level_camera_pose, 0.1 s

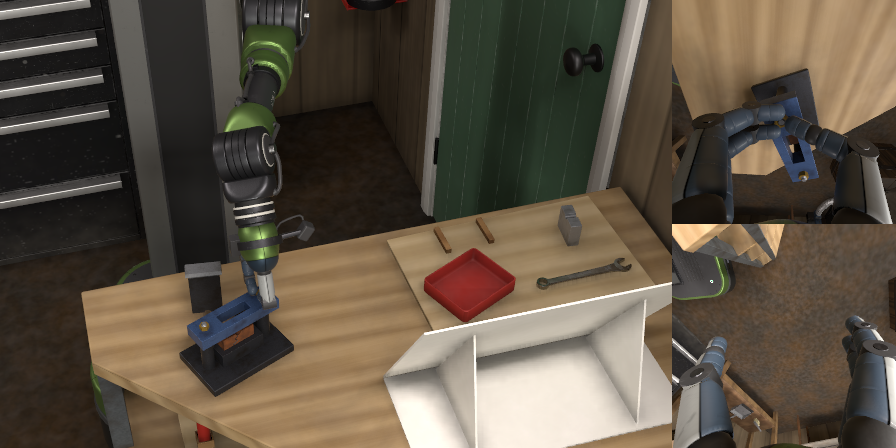R -561 1101 1057, 0 100 0, -8 0 -100, 126, tips 0 -75 146, 12 74 147, -12 74 147. L -112 1186 1136, 0 100 0, 28 0 -96, 1, tips 0 9 128, 12 -8 130, -12 -10 131. Base. Camera 1285, 0 67 74, 100 0 0
R360775514500600500492500400126t500500500i500500500m500500500 L472796534500600500528500404001t500500500i500500500m500500500 B500500500

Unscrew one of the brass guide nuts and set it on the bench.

L472797534500600500572500431000t500492495i500507496m500510495
